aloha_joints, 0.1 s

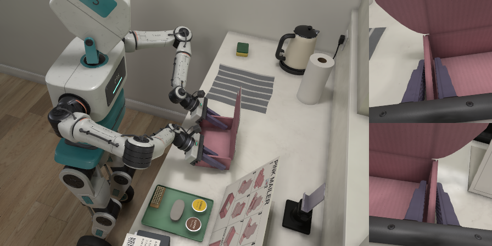R joints 100 22 -126 109 24 -65 115, 596 -81 28, 83 6 -56, 7 -100 1, 18. L joints 85 36 -109 117 17 -79 104, 574 143 28, 83 6 -55, 8 -100 0, 18. Torso joints 391. Base. Camera 586 -985 1179, -12 68 -72, 98 21 4
[1.475, 0.624, -1.910, 2.036, 0.301, -1.376, 1.820, 0.14, 1.742, 0.384, -2.204, 1.910, 0.414, -1.141, 2.003, 0.14, 0.391, 0.000, 0.000, 0.000]

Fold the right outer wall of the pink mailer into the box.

[1.519, 0.636, -1.872, 2.030, 0.434, -1.351, 1.753, 0.14, 1.795, 0.394, -2.183, 1.900, 0.552, -1.086, 1.921, 0.14, 0.392, 0.000, 0.000, 0.000]
